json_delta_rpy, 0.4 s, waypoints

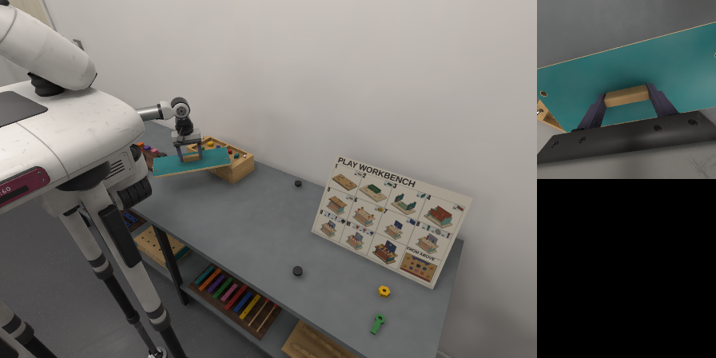R 608 181 971, -1 0 -100, -77 63 0, 70. Base. Camera -51 -714 1651, 64 47 -61, 58 -81 -3

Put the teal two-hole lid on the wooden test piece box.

{"arm": {"position": {"x": 34.9, "y": 3.6, "z": 1.3}, "rotation": {"roll": 0.4, "pitch": -0.2, "yaw": 25.2}, "grip": 0.56}, "base": {"forward": 0.0, "left": 0.1, "turn_left": 0.0}}
